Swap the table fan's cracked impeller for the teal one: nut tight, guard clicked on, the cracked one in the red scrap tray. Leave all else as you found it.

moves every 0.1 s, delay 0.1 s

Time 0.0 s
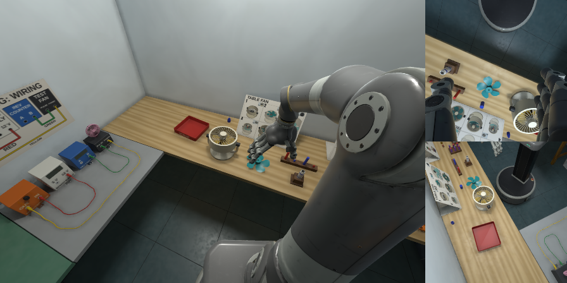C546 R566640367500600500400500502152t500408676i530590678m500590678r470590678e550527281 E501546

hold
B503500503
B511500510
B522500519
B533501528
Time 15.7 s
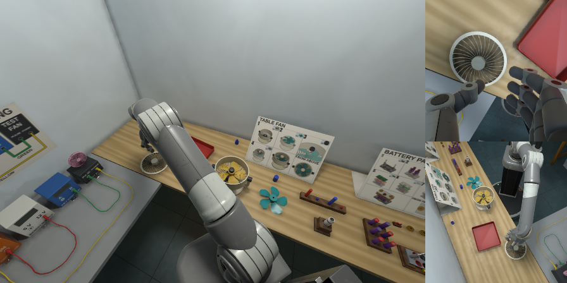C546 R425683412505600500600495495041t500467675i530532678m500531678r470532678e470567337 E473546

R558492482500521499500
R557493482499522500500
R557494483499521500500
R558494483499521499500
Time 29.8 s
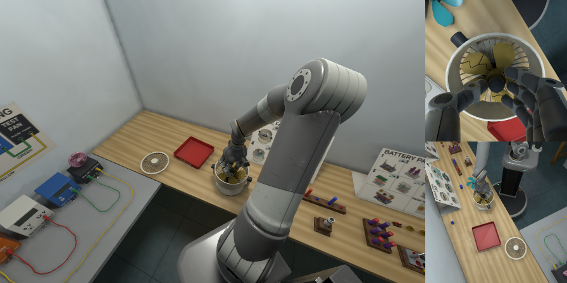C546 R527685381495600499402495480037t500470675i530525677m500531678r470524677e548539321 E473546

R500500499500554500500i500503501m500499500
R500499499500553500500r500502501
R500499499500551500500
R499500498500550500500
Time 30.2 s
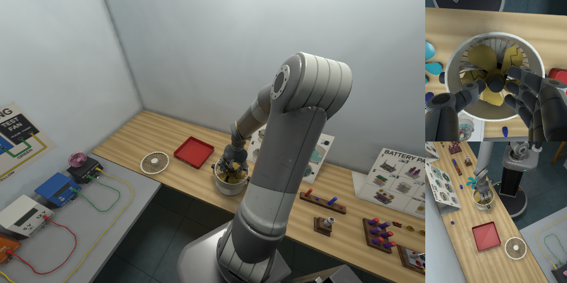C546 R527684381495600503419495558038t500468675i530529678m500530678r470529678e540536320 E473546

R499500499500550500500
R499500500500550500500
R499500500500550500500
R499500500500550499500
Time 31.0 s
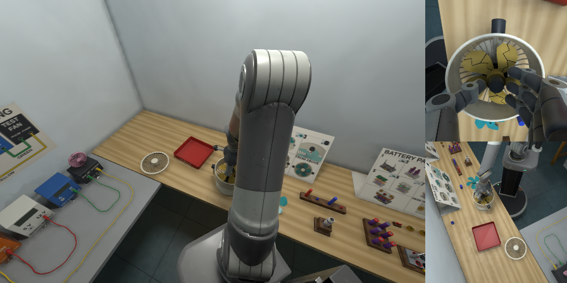C546 R527685380503600504557495582038t500468675i530529678m500529678r470529678e523535320 E473546

R499500501500554500500
R500500501500556500500
R500500501500557499500
R499500501500557499500
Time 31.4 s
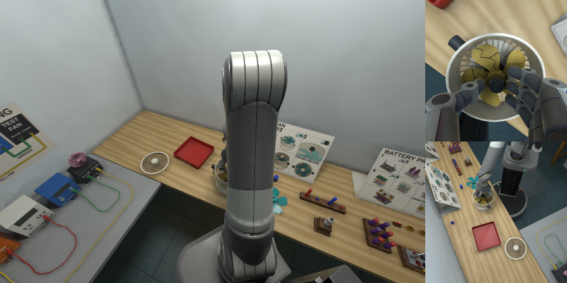C546 R527685381505600501599495511038t500468675i530529678m500529678r470529678e515536322 E473546

R499500501500557500500
R501500501500557500500
R502500501500557500500r500499500e488505505
R501500501500553500500t500508500i500495500m500491500r500491500
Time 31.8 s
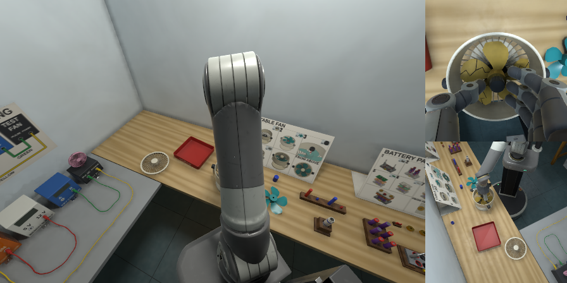C546 R527685381504600496572495431038t500468675i530529678m500529678r470529678e509538324 E473546

R501500501500546500500t500510500m500490500r500490500
R500500500500530499500t500504500m500495500r500495500
R499500500500512500500t500504500i500495500m500501499r500496500
R499500500500502500500t500499500m500501499r500498500
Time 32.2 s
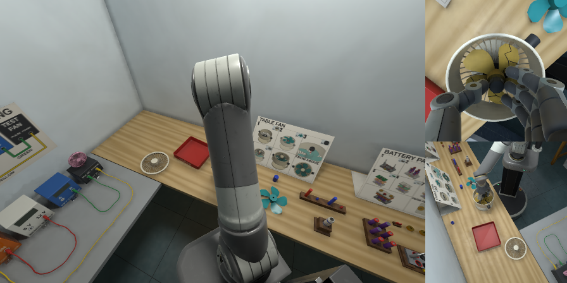C546 R527684381501600495522495403027t500475676i530524678m500526679r470521678e505540325 E473546

Rt500501500i500501500m500497499r500499500
Rt500504499i500500499m500494499r500499499
R500500500500489500500t500508498i500498499m500493499r500497499
R500500500500472500500t500509497r500497499
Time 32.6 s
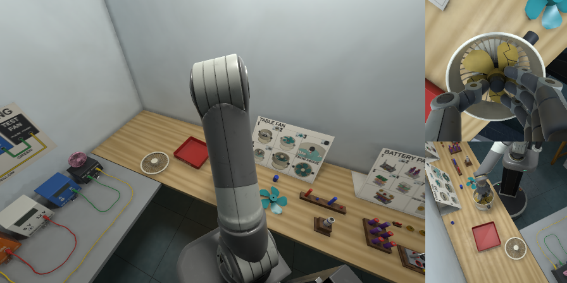C546 R527685381501600495522495403027t500475676i530523678m500526678r470520678e505540325 E473546

R500500500500458500500i500497499m500493498r500497499
R500500499500448500500t500508497m500492498
R500500499500443500500t500509497i500497499m500490497r500498499e518495495
R500500499500443500500i500498500
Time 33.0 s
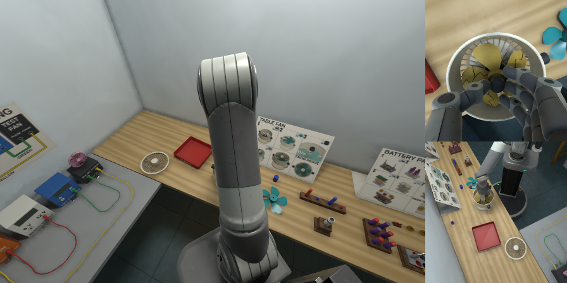C546 R527685381504600497580494440025t500477675i530519676m500526678r470516677e511538323 E473546

R500499499500443500500m500490498
R500499499500442500500r500499500
R501500500500443500500
R501500500500444501500
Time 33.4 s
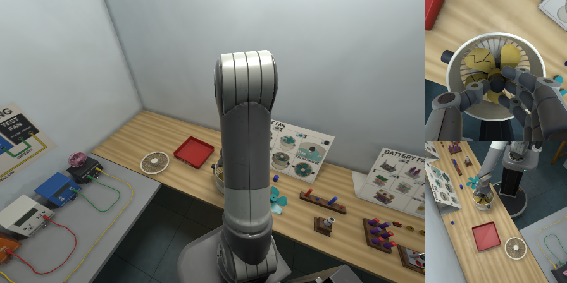C546 R526684380506600501597494524025t500478675i530518676m500526679r470515676e518536321 E473546

R501500500500446501500
R501500500500447500500
R501500501500448500500
R501500501500449501500
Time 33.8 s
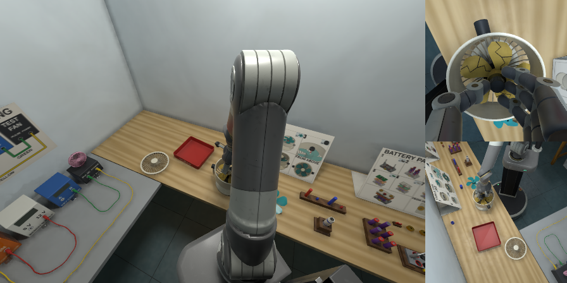C546 R527684380504600505557494582025t500477675i530518676m500526679r470515676e523535320 E473546

R501500501500450501500
R501500501500450500500e523502500
R501500502499450500500
R500500502499450501500
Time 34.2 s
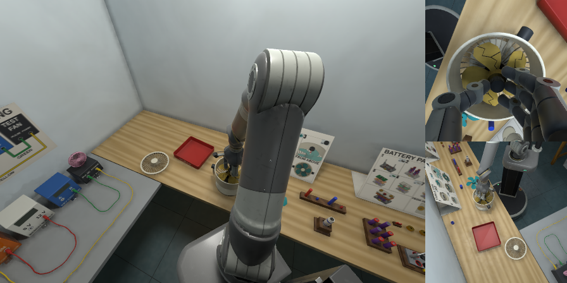C546 R527684380499600506473494596025t500477675i530518676m500526679r470515676e535535319 E473546

R500500502500450501500
R500500502500450500500
R499500502500449500500
R499500502500447500500
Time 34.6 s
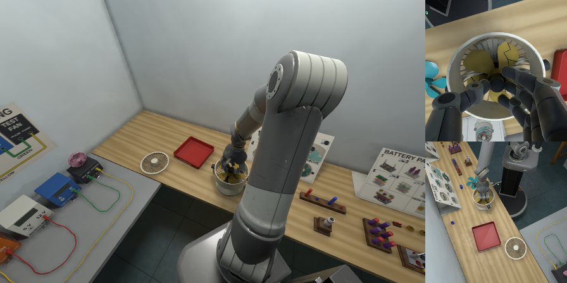C546 R528684381496600503413495550025t500477675i530518676m500525679r470515676e543537320 E473546

R499501501499446500500
R499500501499446500500
R499500501500446501500
R498501501500446500500
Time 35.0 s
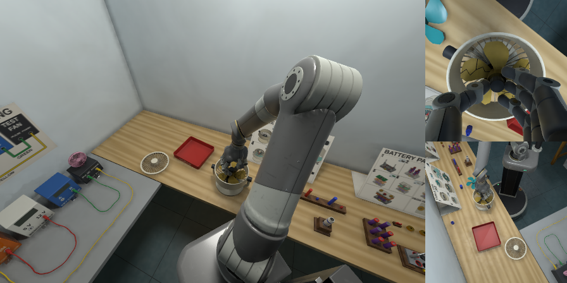C546 R528684381495600498405495470025t500477675i530518676m500525679r470515676e551540321 E473546

R498500500500451500500i500499500m500489497r500499500
R499500500500460500500t500507498m500492498
R499501500500477500500t500502499i500499500m500497499r500499500
R500500500500494500500t500499500i500501500m500501500r500501500
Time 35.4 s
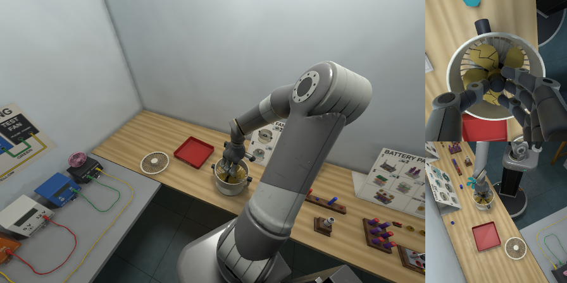C546 R527684381497600496445495417025t500477675i530517676m500526679r470514676e556543322 E473546

R500500499500516500500t500498500i500503500m500502500r500503500e499499499
R500501499500534500500t500497500i500505500m500503500r500505500
R500500498500546500500t500496500i500506500m500504500r500506500
R500499499500552500500t500493500i500508501r500511501
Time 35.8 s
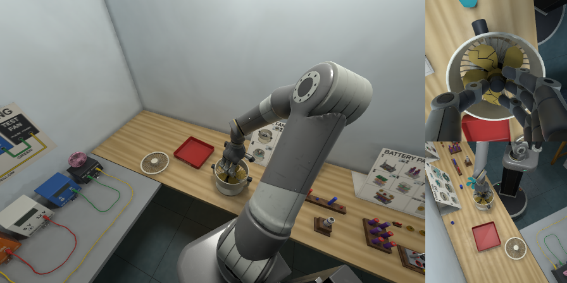C546 R527685381496600497427495432029t500475675i530519676m500528679r470516676e555542322 E473546

R501500499500554500500i500507501m500501499r500510501
R501500499500555500500i500505501r500508501
R500500499500555500500i500503501r500504501
R499499499500553500500
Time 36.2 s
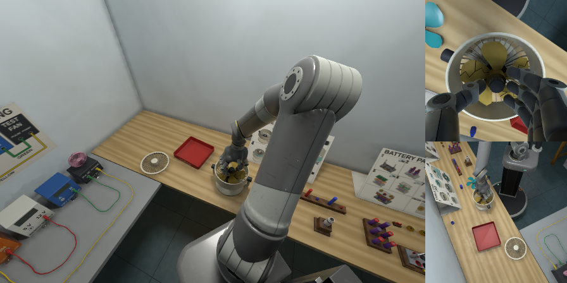C546 R528685381495600501402495518038t500469676i530528677m500530678r470528677e544538320 E473546

R499499499500551500500
R499500498500551500500i500501500
R499500499500550500500
R499500500500550500500
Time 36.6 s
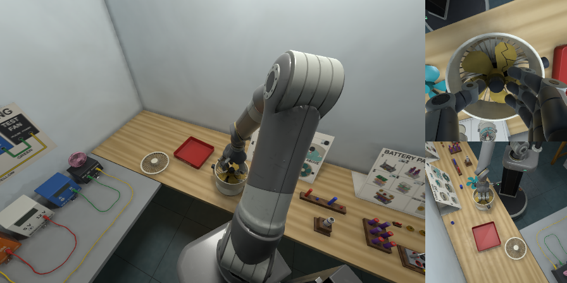C546 R527684380497600505444494583038t500468676i530529678m500530678r470529678e535535319 E473546

R499500500500550500500
R499500500500550500500
R499500499500550500500
R499500500500550500500e485500501
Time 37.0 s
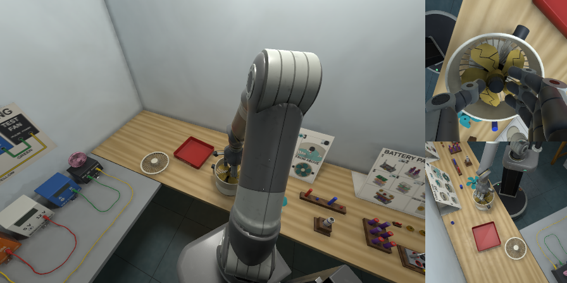C546 R527684380501600505517495598038t500468676i530529678m500530678r470529678e527535319 E473546

R499500500500550500500
R499500501500551499500
R499500501500552499500
R499500501500554500500
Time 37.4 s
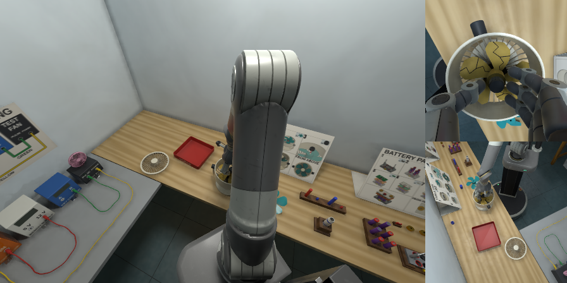C546 R527684380505600503582494557038t500468676i530529678m500530678r470529678e520535321 E473546

R500500501500556500500
R500500501500558500500
R499500502500558500500e486504505
R500500502500557500500
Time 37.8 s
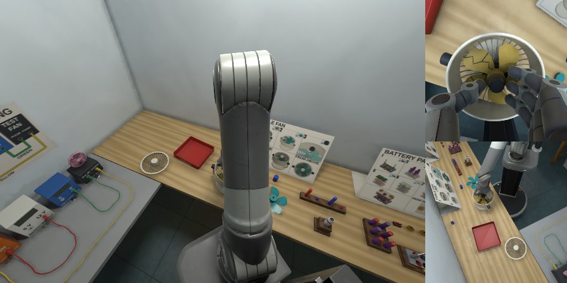C546 R527684381505600499596495474038t500468676i530529678m500530678r470529678e513537323 E473546

R501500501500557500500
R501500501500555499500t500506500i500494500m500493500r500494500
R501500501500548499500t500501500i500499500m500499500r500500501
R501500500500536500500t500504499i500498499m500498499r500498499
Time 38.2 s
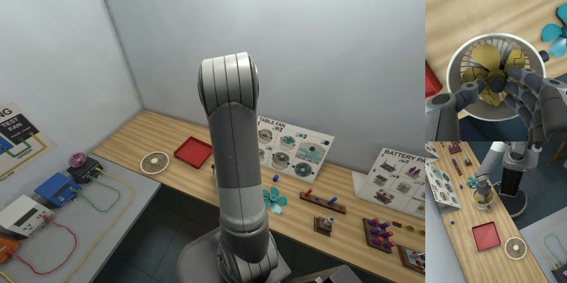C546 R527684381503600495544495410034t500470676i530527678m500527678r470527678e506539325 E473546

R501500500500518500500t500506498i500497499m500497499r500497499
Rt500511498i500494499m500494499r500494499
Rt500509498m500494499r500495499
Ri500496500m500494499
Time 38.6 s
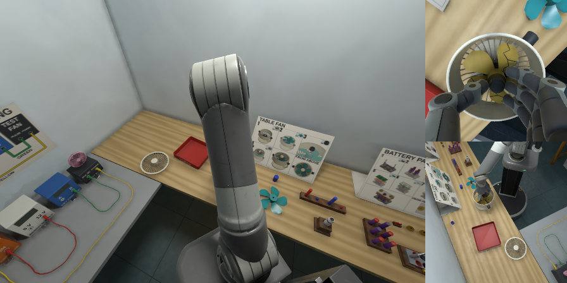C546 R527684381501600495521495402026t500477674i530523677m500526678r470523677e505540325 E473546

R500500500500493500500t500506499i500497500m500493499r500497500
R499500499500477500500i500497500r500497500e510497499
R499500499500462500500m500492498
R500500499500451500500t500507498i500498500m500491498r500497500
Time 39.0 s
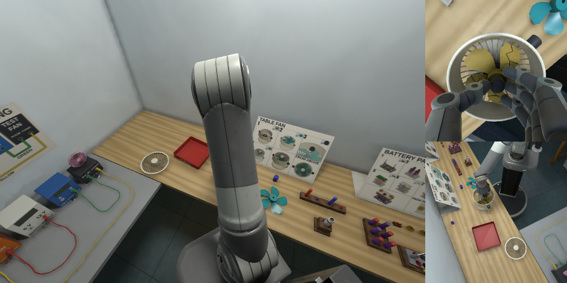C546 R527684381503600495544495410024t500478675i530519677m500526678r470519677e508539324 E473546

R499500498500444500500i500498500
R499500498500442500500t500508498m500491498
R500500499500443500500m500490498
R500500499500443500500i500499500r500499500
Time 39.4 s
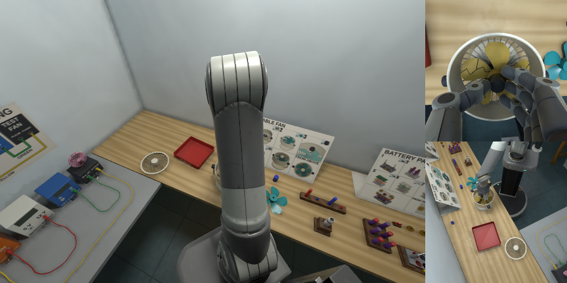C546 R526684381506600499596494473024t500478675i530517677m500525678r470517677e514537322 E473546

R501500499500443500500i500499500
R501501499499444500500
R501501499499445500500
R502500500500446501500
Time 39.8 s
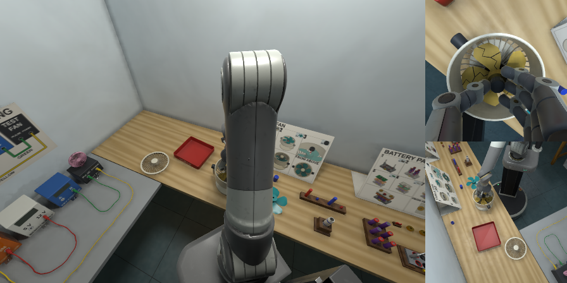C546 R526684380505600503582494556024t500478675i530516677m500525679r470516677e521535320 E473546

R502500500500448501500
R502501501500449500500
R501501501500450500500e522501499
R501501501500450501500
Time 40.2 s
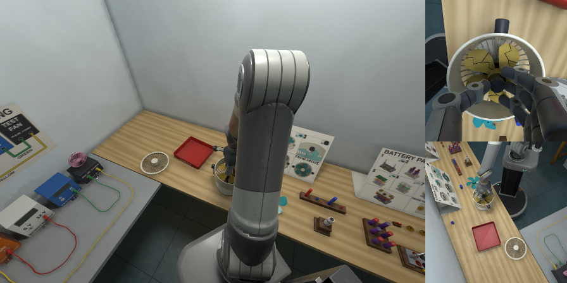C546 R527684380502600506517494598024t500478675i530516677m500525679r470516677e529535319 E473546

R501501502500450501500
R501501502500450500500
R501501502500450500500
R500501502499450500500
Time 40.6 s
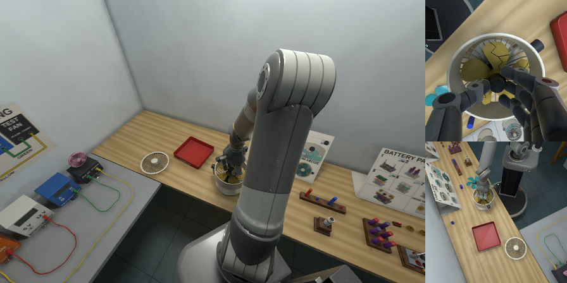C546 R528684380497600505443494582024t500478675i530516677m500525679r470516677e538536319 E473546

R500501502499449500500
R500501502500448501500
R499501502500447501500
R499501502500446500500
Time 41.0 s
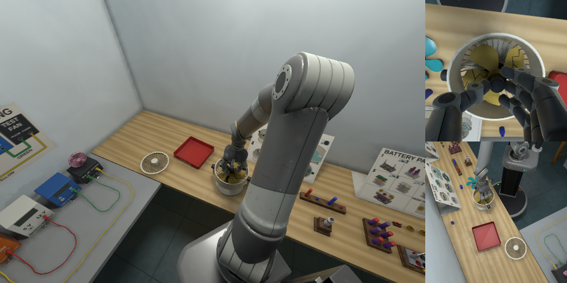C546 R528684381495600501402494517024t500478675i530516677m500525679r470516677e547538320 E473546

R498501502500446500500
R498501501499446500500
R498501501499450500500e518510505
R498501501500456500500i500499500r500499500
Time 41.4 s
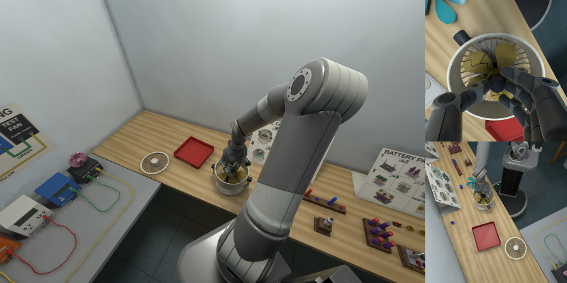C546 R528684381496600497421495439024t500478675i530516677m500525679r470516677e554542322 E473546

R499501500500471500500t500504499m500496499
R499501500500489500500t500499500i500501500m500501500r500501500
R499501499500509500500t500498500i500503500m500501500r500503500
R500501499500527500500t500497500i500504500m500502500r500504500
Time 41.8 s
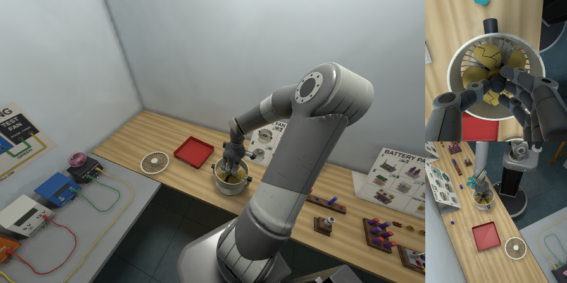C546 R527684381497600496445495416026t500477675i530516677m500527679r470516677e556543322 E473546

R500500499500540500500t500496500i500505500m500504500r500505500
R500500499500549500500t500492500i500509501m500506500r500509501
R500500499500553500500i500509501m500502499r500509501
R500500499500554500500t500496500i500507501r500507501
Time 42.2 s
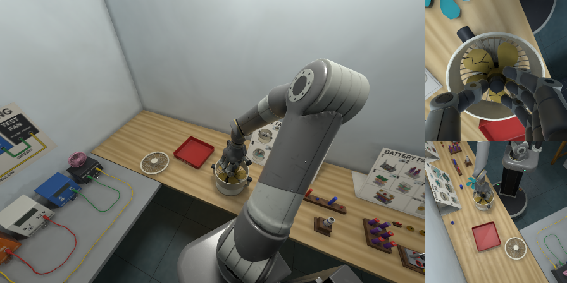C546 R527684381495600498406495466037t500471676i530524677m500531679r470524677e549540321 E473546

R500500498500554500500
R500499498500553500500
R500499499500552500500i500501500m500499500
R500500499500551500500i500501500r500501500
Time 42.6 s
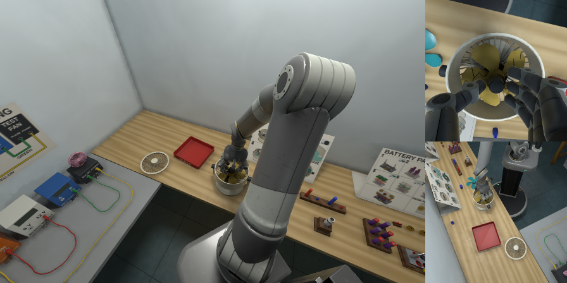C546 R527684381495600502407495537038t500469676i530528678m500530678r470528678e543537320 E473546

R499500499500551500500
R499500499500551500500
R499500500500551500500
R499500500500551500500
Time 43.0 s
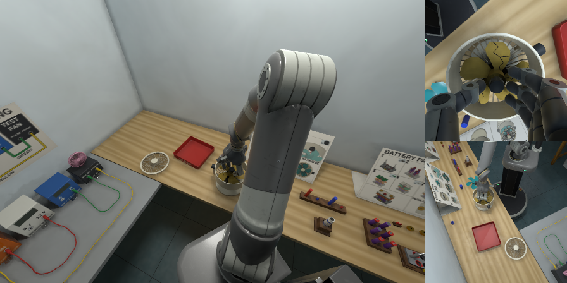C546 R527684380498600505470495595037t500469676i530529678m500529678r470529678e532535319 E473546

R499500500500550500500e484498501
R498500500500550500500
R499500500500551499500
R499500501500551499500
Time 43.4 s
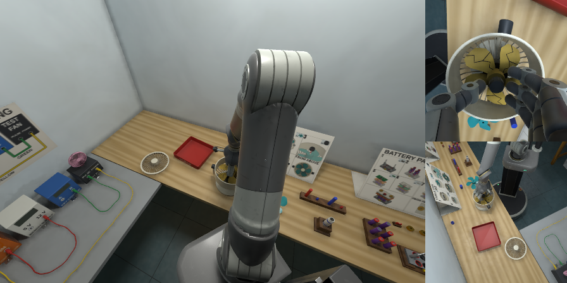C546 R527684380502600505546495588037t500469676i530529678m500529678r470529678e524535320 E473546

R499500501500551500500
R499500501500552500500
R499500501500553499500e486503504
R499500501500553499500
